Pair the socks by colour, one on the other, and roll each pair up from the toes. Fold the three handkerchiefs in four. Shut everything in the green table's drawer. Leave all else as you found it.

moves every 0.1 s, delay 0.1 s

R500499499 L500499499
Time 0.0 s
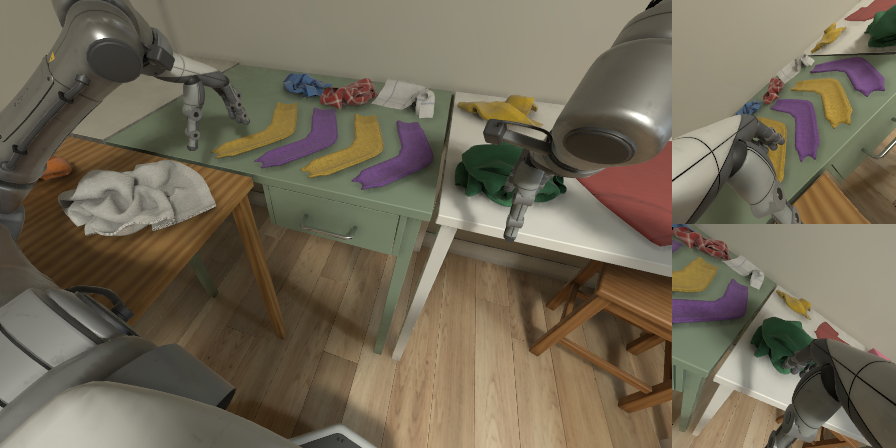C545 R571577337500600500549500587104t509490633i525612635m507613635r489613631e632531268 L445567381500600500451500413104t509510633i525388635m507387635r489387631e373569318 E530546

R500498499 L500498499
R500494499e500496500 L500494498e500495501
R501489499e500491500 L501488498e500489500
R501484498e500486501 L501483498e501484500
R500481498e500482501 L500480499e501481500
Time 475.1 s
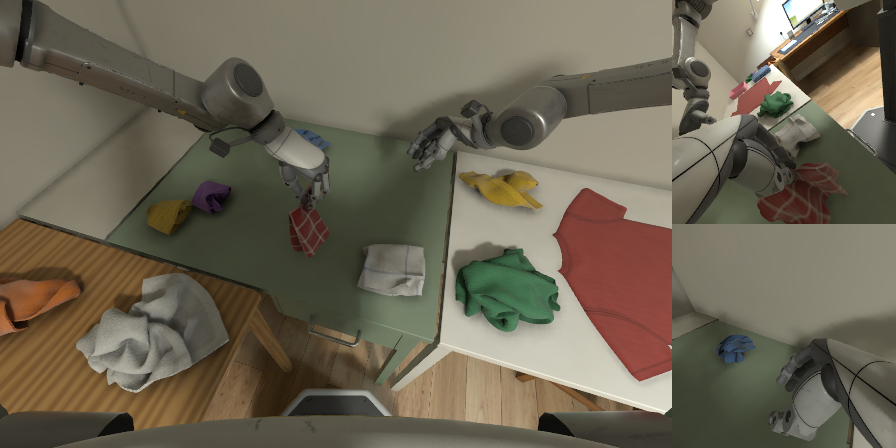C553 R546609379442582496505508600036t514524634i525577636m506576636r489577631e627520305 L486610349500600500404500528000t518454634i526442636m505444635r489448632e400514323 E500553

L507499510500493500500t505464480
L515500521500487500500t505464480
L517500525501483500500t505464480
L516500523501482500500t505465480
L513500520501482500500t505465480
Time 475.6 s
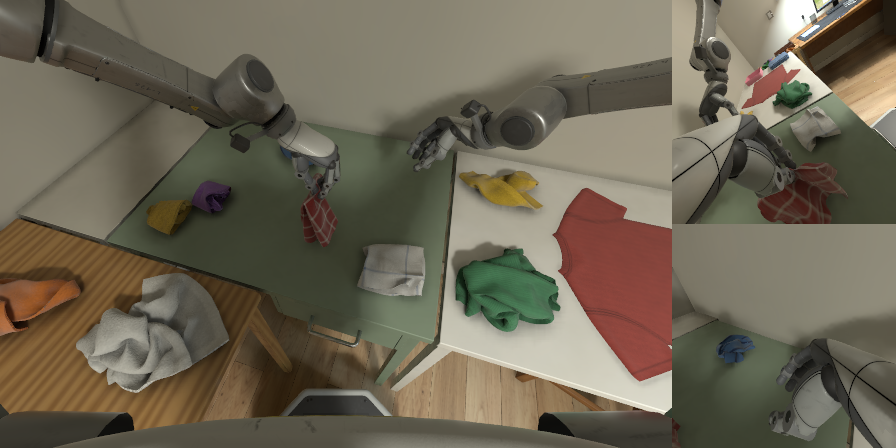C553 R546609379442582496505508600036t514524634i525577636m506576636r489577631e627520305 L492611359500600499400500506000t518454634i526442636m505444635r489448632e405514326 E500553

L512500517501482500500t505465480
L510500515501482500500t505465480
L508501513501483499500t505465480
L506501511501483499500t504465480
L505502508501482500500t504465480
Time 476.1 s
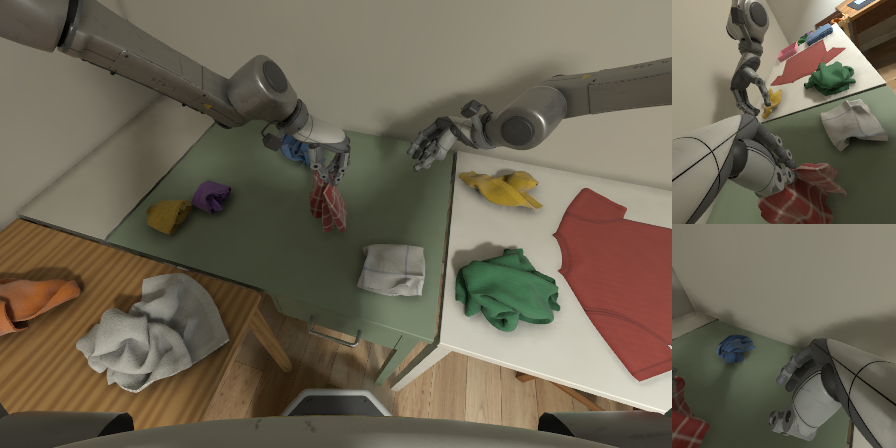C553 R546609379442582496505508600036t514524634i525577636m506576636r489577631e627520305 L498612368500600499403500474000t518454633i526441636m505444635r489448632e412511327 E500553

L504502506500482500500t504465480
L503502505501483500500t504465481
L503503504501483500500t504465481
L502503503501482500500t504465481
L501503500500482500500t504465481
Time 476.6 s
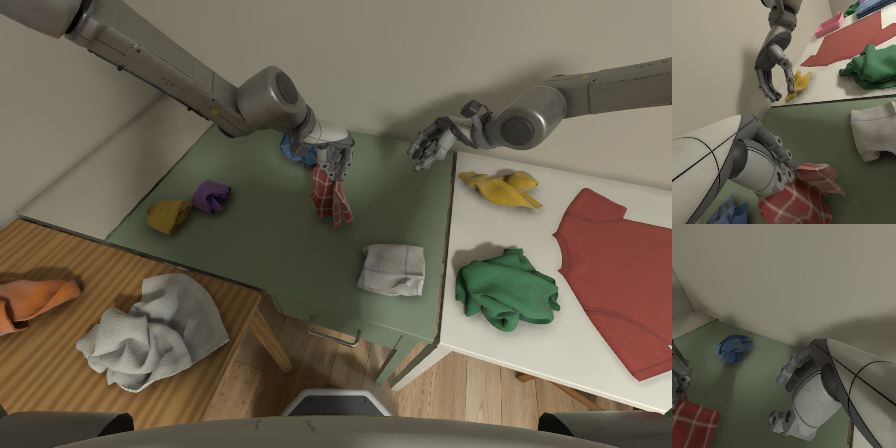C553 R546609379442582496505508600036t514524634i525577636m506576636r489577631e627520305 L500614371500600499417500444000t518454633i526441636m505444635r489448632e420505328 E500553

L499504499500484500500t504465481
L496507496501490499500t504465481
L492510493503496498500t504465481
L488513490503500498500t504465481m501512494
L485515487503501497500t504465481
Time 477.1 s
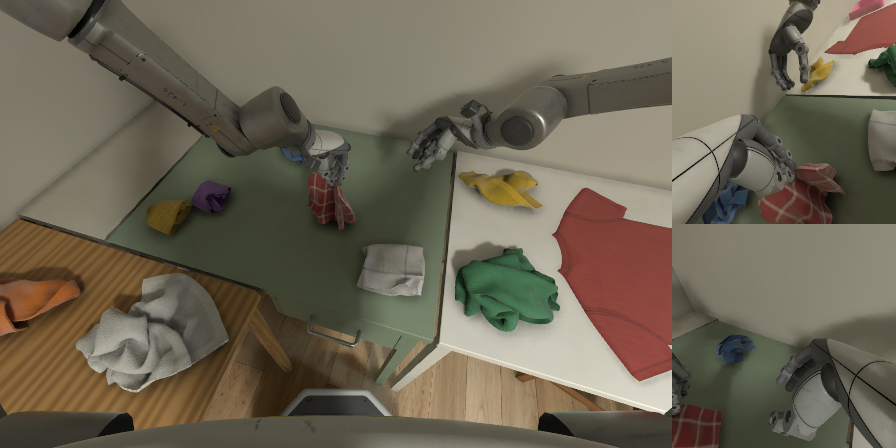C553 R546609379442582496505508600036t514524634i525577636m506576636r489577631e626520305 L497618369502600502427503432000t518453633i526441636m505444635r489448632e419507328 E500553

L484514485504500496500t504465481
L483512484505500494500t504465481
L482511483505500494500t504465481e464530495
L481511483506500494500t504465481
L481513482507500493500t504465481
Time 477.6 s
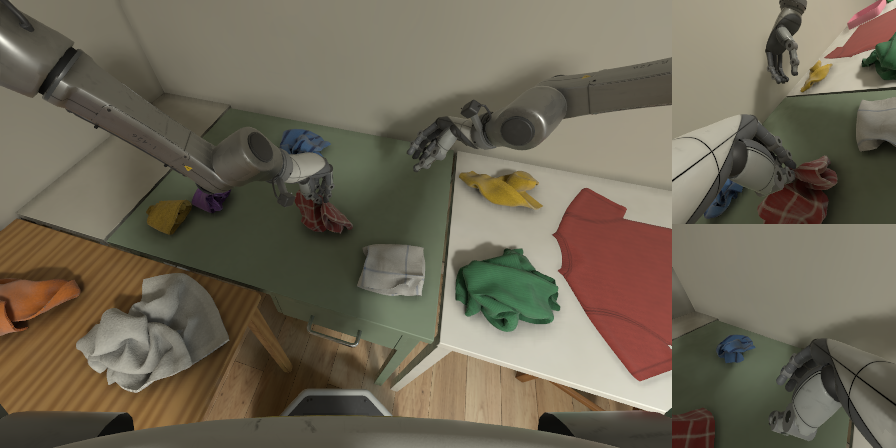C553 R546609379442582496505508600036t514524634i525577636m506576636r489577631e627520305 L489625361511599511428516433000t518453634i526441636m506444635r489448632e401521326 E500553

L481516482507500491500t504465481
L480519482507501491500t504465480
L480520482508501491500t504465480e461549478
L481520482508500491500t504465480
L482520483507500491500t504465481
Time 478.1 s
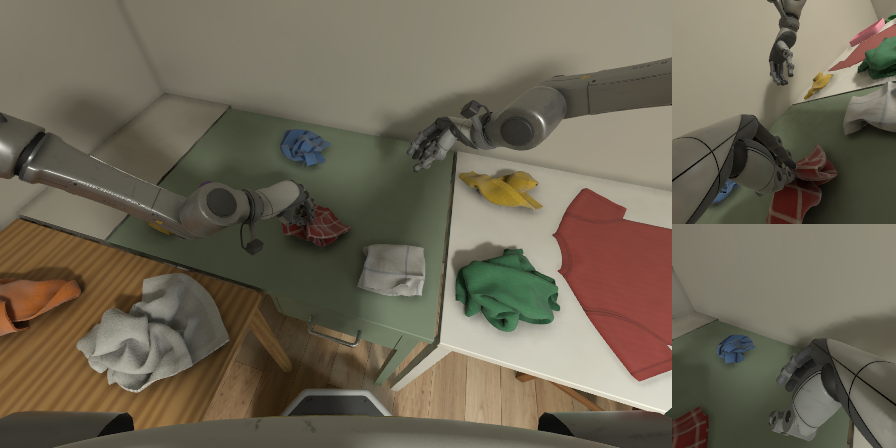C553 R546609379442582496505508600036t514524634i525577636m506576636r489577631e627520306 L480635353527593525432536437000t518453634i526441636m506444635r489448632e380545316 E500553

L483519484507500492500t504465480
L484517485507500492500t504465480
L486515485505500493500t504465480
L487512487504500495500t504465480e489518484
L489509489504500496500t504465480e493512489
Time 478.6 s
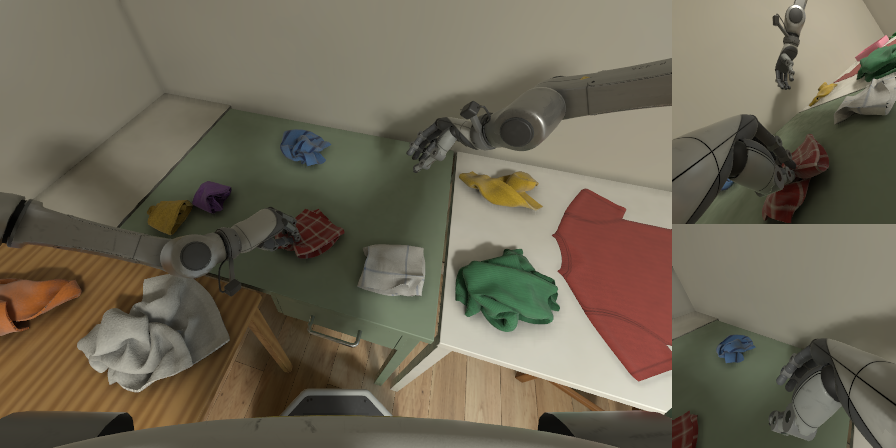C553 R546609380443582496505508600036t514524634i525577636m506576636r489577631e627520306 L473643346538586535437552441000t518453634i526441636m506444635r489448632e369562303 E500553

L491507491504500496500t504465480
L495504494t504465480
Lt504465480
Lt504465480
Lt504465480
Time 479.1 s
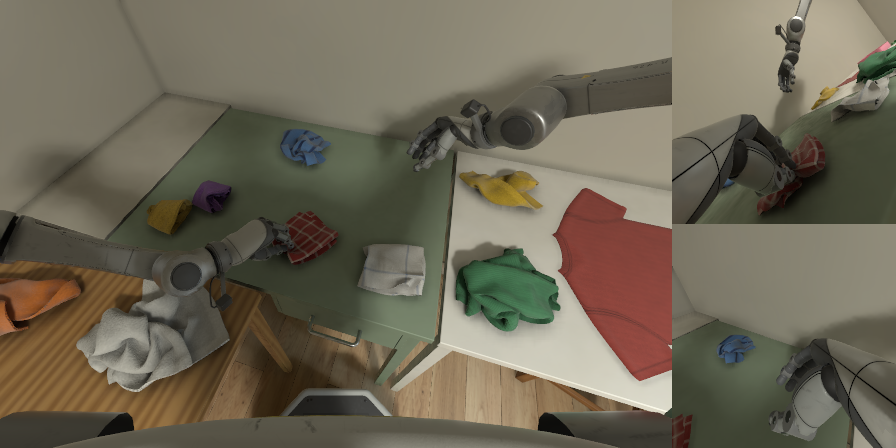C553 R546609380443582496505508600036t514524634i525577636m506576636r489577631e627520306 L470645344541583538439556443000t518453634i526441636m506444635r489448632e367564300 E500553

Lt504465480
Lt504465480
Lt504469484i495520491m500510495r500498500
L500500499t500488493i497506496m500499498r500491500
L500501499t497512500i498490500m500487500r500481500
Lt497520501i497483500m500487500r500485500
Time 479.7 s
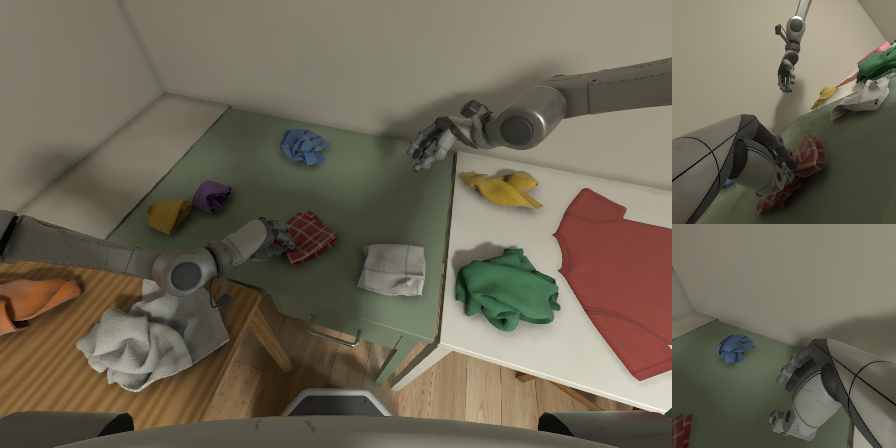C553 R546609380443582496505508600036t514524634i525577636m506576636r489577631e627520306 L470645344541583538439556443000t518454632i526439635m506439634r489439632e367564300 E500553

L499499498t496523502i499484500m500484501r500491499
L497498497t498512501i499492500m500492500r500493500
L496498495t499503500i500499500r500494500
L496498495
L495497494
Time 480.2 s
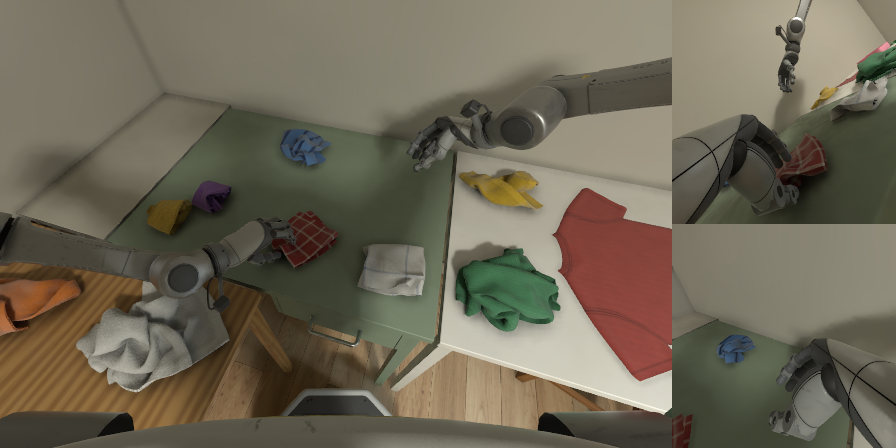C553 R546609380443582496505508600036t514524634i525577636m506576636r489577631e627520306 L469645342541583538439556443032t515474634i525425635m506425635r489425631e366564299 E500553

L494496494
L493495493
L493492492
L493489492
L493485493
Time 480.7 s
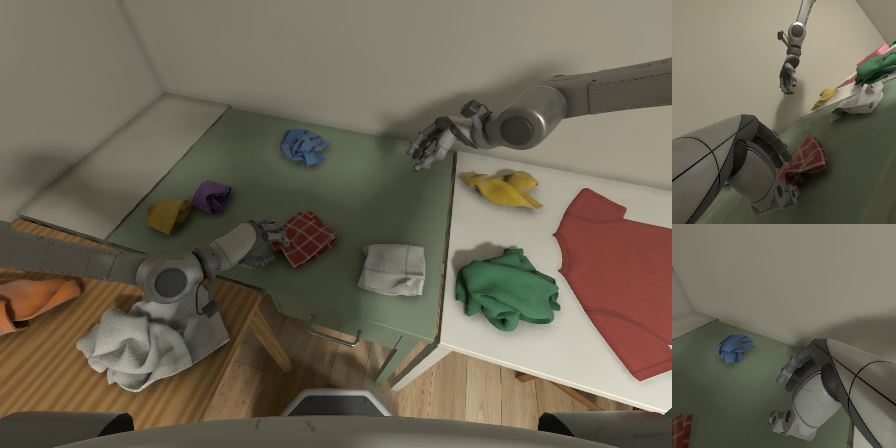C553 R546609380443582496505508600036t514524634i525577636m506576636r489577631e627520306 L465641339541583538439556443032t515474634i525425635m506425635r489425631e363560295 E500553

L495479498499500501500e494480496
L498472506497498502500e497477499
L500469514496496503500e501474504
L501469517496495504500
L502473519496495505500
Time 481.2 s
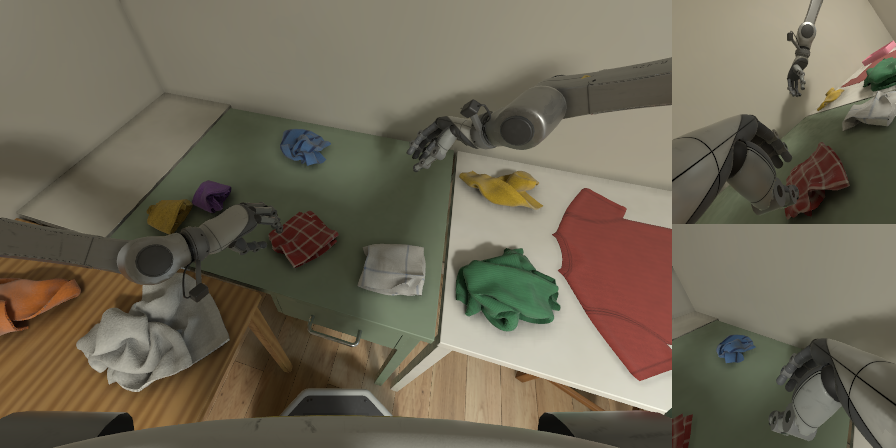C553 R546609380443582496505508600036t514524634i525577636m506576636r489577631e627520306 L463628343535587535440550438032t515474634i525426635m506425635r489425631e361548294 E500553

L502478520496495505500
L503482523496494504500
L503486525496493503500e514480518
L503489528496491503500e519480522
L504490530496491503500e522482523
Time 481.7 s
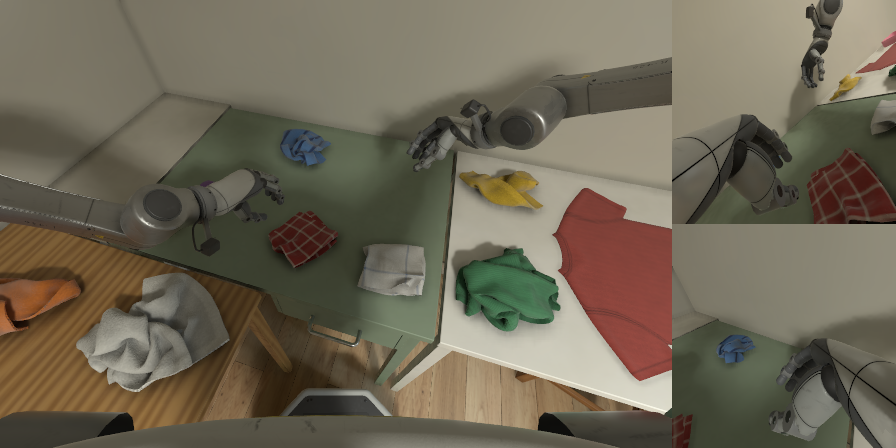C553 R546609380443582496505508600036t514524634i525577636m506576636r489577631e627520306 L464620356525592531445540427032t515474634i525426635m506425635r489425631e367536302 E500553

L505491532496491503500e523482523
L505491534496491503500e525482523
L506492538497490503500e527482524
L507493540497490503500e531483525
L508495542496491503500e534485525
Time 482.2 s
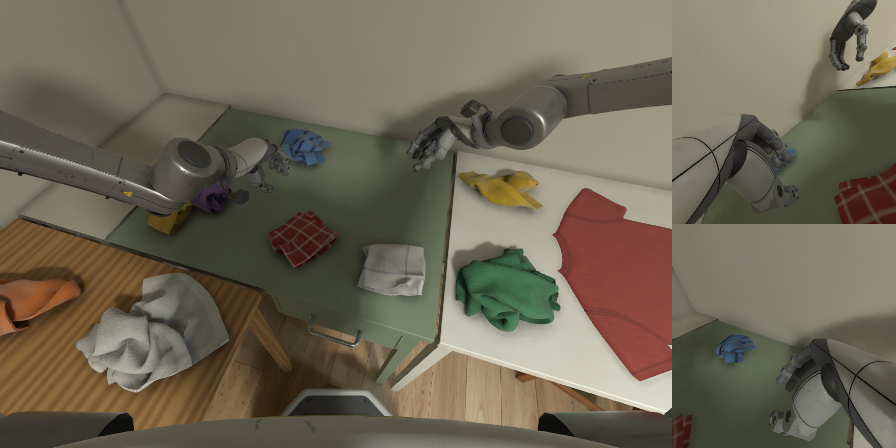C553 R546609380443582496505508600036t514524634i525577636m506576636r489577631e627520305 L467616376516595527456531416032t515474634i525426635m506425635r489425631e380526313 E500553

L508496544496491503500e535487524
L506496535498493503500e530490519
L503497517
hold
L499499499500499500500
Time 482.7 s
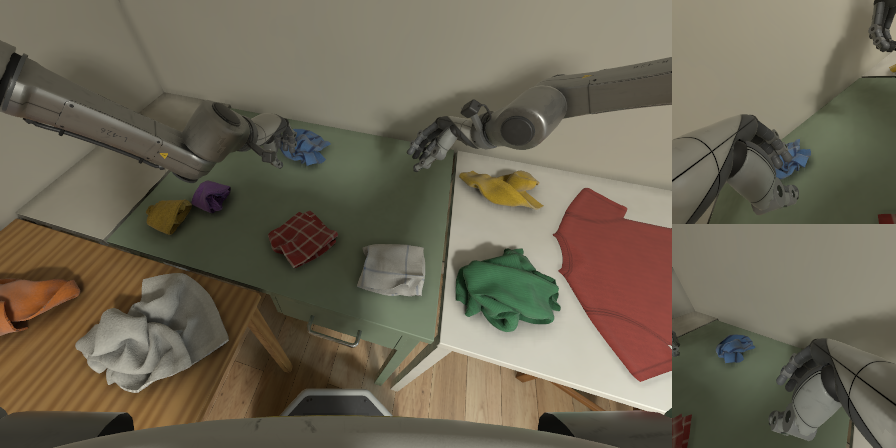C553 R546609379442582496505508600036t514524634i525577636m506576636r489577631e627520305 L469615389510597524463526411032t515474634i525426635m506425635r489425631e391521320 E500553

hold
L500500499
R499500499
hold
L501500501500501500500
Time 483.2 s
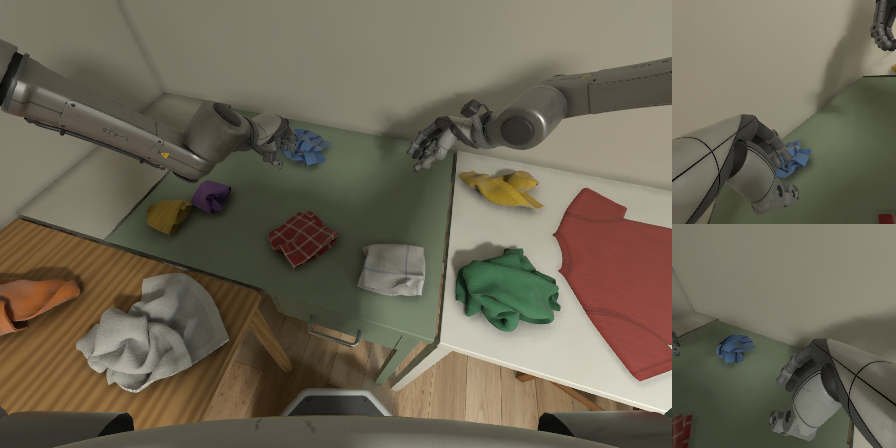C553 R546609379442582496505508600036t514524634i525577636m506576636r489577631e627520305 L469615389510597523464525410032t515474634i525426635m506425635r489425631e391521320 E500553

L506505514498504501500
L513510528496507502500
L516513534496508503500
L515513534496509503500
L514513531495509503500
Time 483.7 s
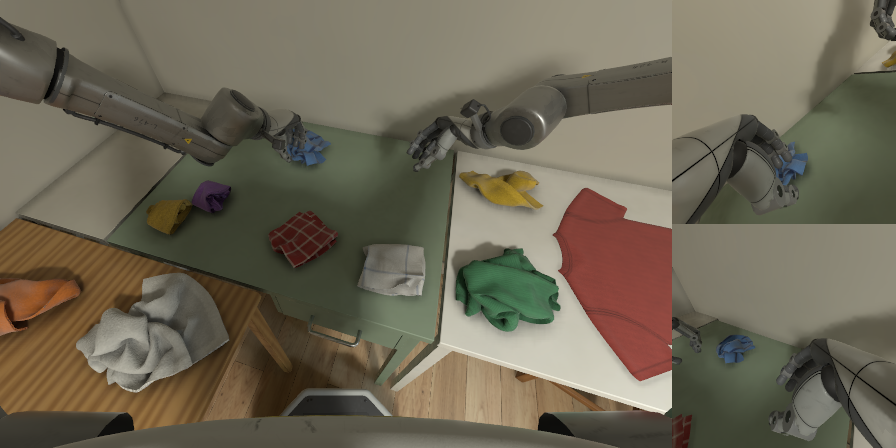C553 R546609379442582496505508600036t514524634i525577636m506576636r489577631e627520305 L475621403508598516452518414032t515474634i525426635m506425635r489425631e402525327 E500553

L512512527495509503500
L511512524496508503500
L510512522496508502500
L508513519497507502500
L507513517498506502500
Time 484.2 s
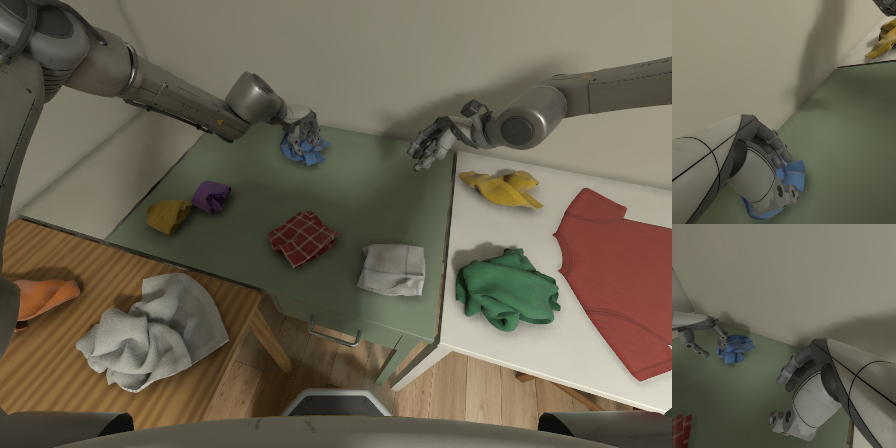C553 R546609379442582496505508600036t514524634i525577636m506576636r489577631e627520305 L481629416505600505439508421032t515474634i525426635m506425635r489425631e419532334 E500553

L506513515499506502500
L506513513499506502500
L505513512499505502500
Re500504502 L504513510498505502500e522531504
L504512508498506502500e520534502
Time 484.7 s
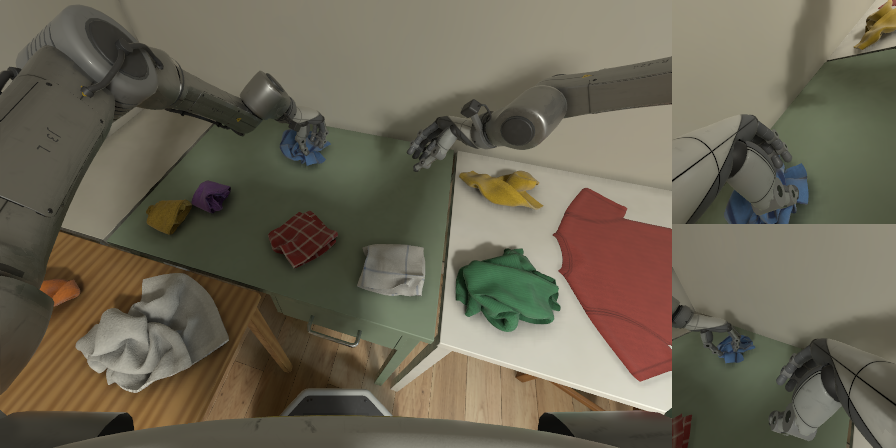C553 R546609379442582496505508600036t514524634i525577636m506576636r489577631e627520305 L484636423502600501430502428032t515474634i525426635m506425635r489425631e430543337 E500553

L502512506499506502500e517534500
L500507502e510524501
hold
L499499498
L499498498500500500500
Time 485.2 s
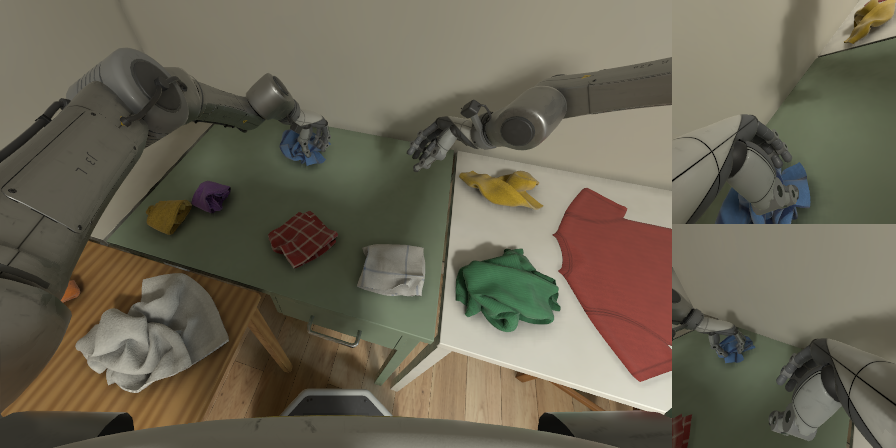C553 R546609379442582496505508600036t514524634i525577636m506576636r489577631e627520305 L485640425500600500427500432032t515474634i525426635m506425635r489425631e434551337 E500553

L499499498
hold
hold
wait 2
L498498497
hold
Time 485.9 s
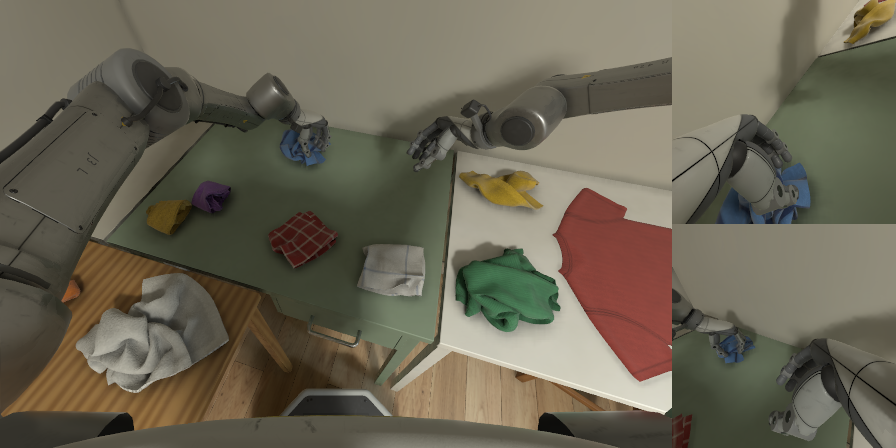C553 R546609379442582496505508600036t514524634i525577636m506576636r489577631e627520305 L485640425500600500427500432032t515474634i525426635m506425635r489425631e434551337 E500553

hold
hold
L499507499
L499514499e506526498
L499515498e504528497
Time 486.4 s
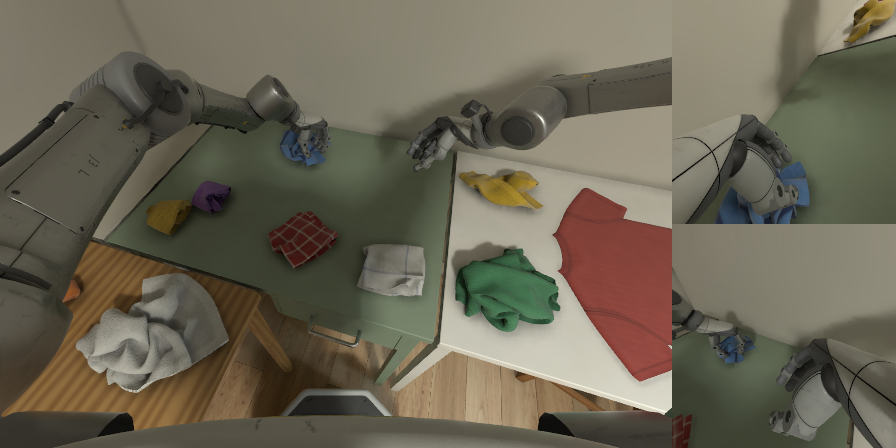C553 R546609379442582496505508600036t514524634i525577636m506576636r489577631e627520305 L485643425500600500427500432032t515474634i525426635m506425635r489425631e434554337 E500553

L498512498
L499509498
L499507498
L499505498e505518497
L499504498e504517496
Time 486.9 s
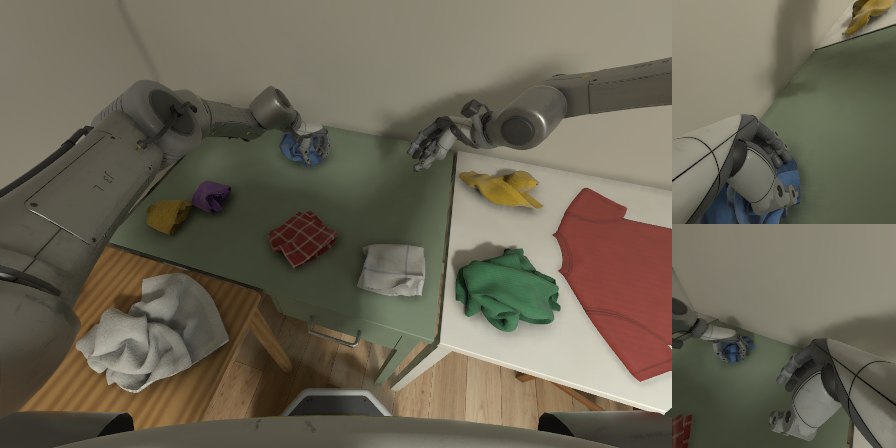C553 R546609379442582496505508600036t514524634i525577636m506576636r489577631e627520305 L485648425500600500427500432032t515474634i525426635m506425635r489425631e435561336 E500553

hold
hold
hold
Lt501496500i500503500m500503500r500503500
Lt501495500i500504500m500504500r500505500
Lt501495500i500504500m500504500
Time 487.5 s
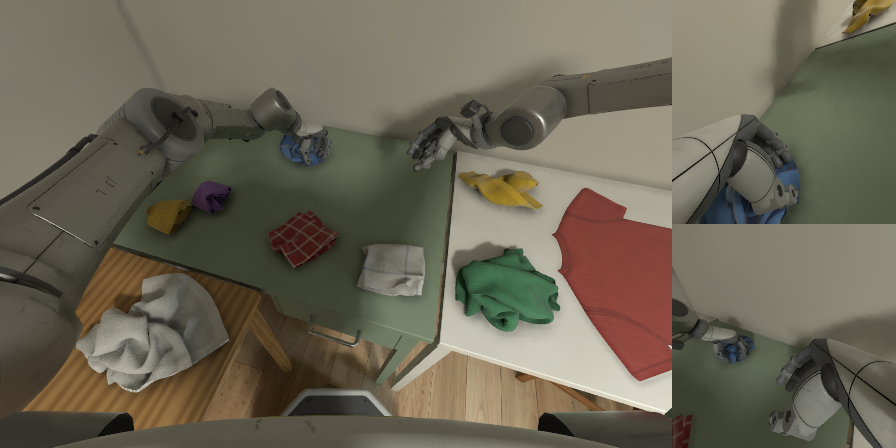C553 R546609379442582496505508600036t514524634i525577636m506576636r489577631e627520305 L485648425500600500427500432027t515471634i525428635m506428635r489427631e435563336 E500553

Lt501496500i500504500m500504500r500505500
Lt501496500i500504500m500504500r500505500
Li500504500m500504500r500505500
Lt501496500i500504500m500504500r500505500
Lt501496500i500504500m500504500r500505500
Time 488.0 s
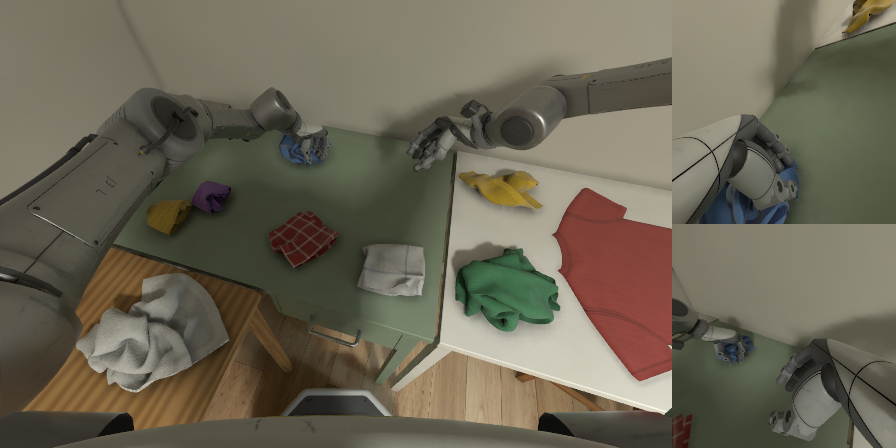C553 R546609379442582496505508600036t514524634i525577636m506576636r489577631e627520305 L485648425500600500427500432017t516467634i525434635m506434635r489435631e435563336 E500553

Lt501496500i500504500m500504500r500505500
Lt501495500i500505500m500504500r500505500
Lt501495500i500505500m500504500r500506500
Lt501495500i500505500m500504500r500506500
Lt501494500i500505500m500505500r500506500
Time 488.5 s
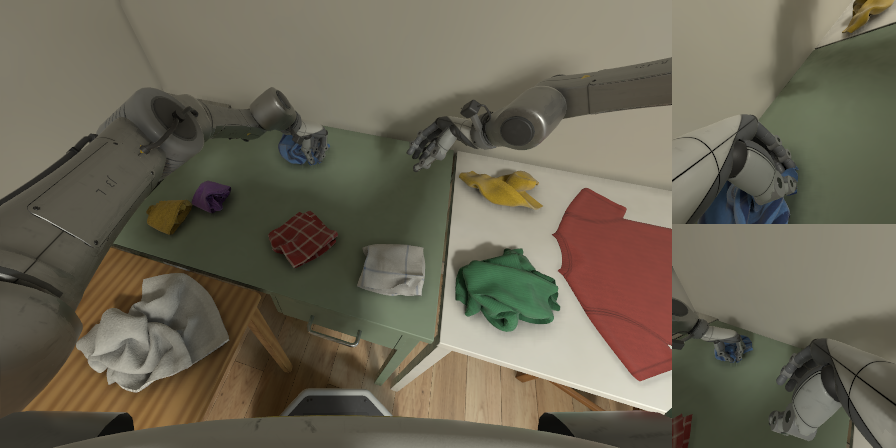C553 R546609380442582496505508600036t514524634i525577636m506576636r489577631e627520305 L485648426500600500427500432005t516462635i525441636m506440635r489443632e435563336 E500553

Lt501494500i500506500m500505500r500506499
Lt501493499i500506499m500505500
Lt500498499m500506500
Lt501495498i499502499m500502499r500501500
Lt502480493i497509496m499505497
Lt504465486i495516493m499508495
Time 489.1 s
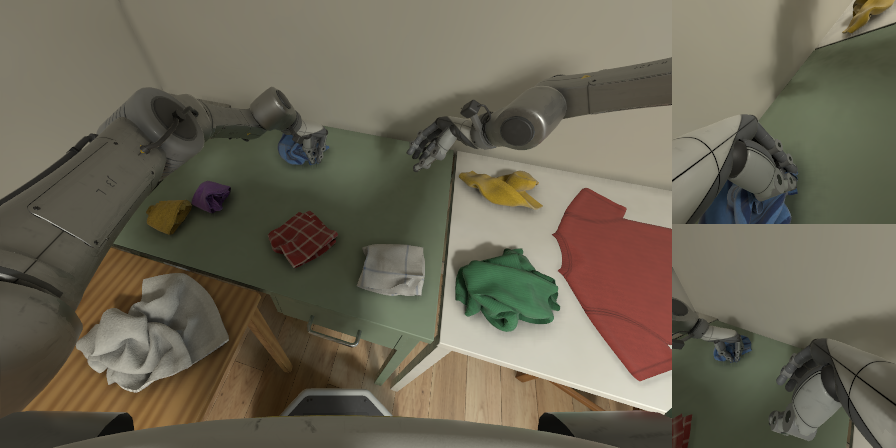C553 R546609379442582496505508600036t514524634i525577636m506576636r489577631e627520305 L485648426500600500427500432000t517461635i525447635m507445636r489448631e435563336 E500553

Lt506457478i494521489m499511493
Lt506459479
Lt505460479i493522489e503513498
Lt505460479
Lt505460479
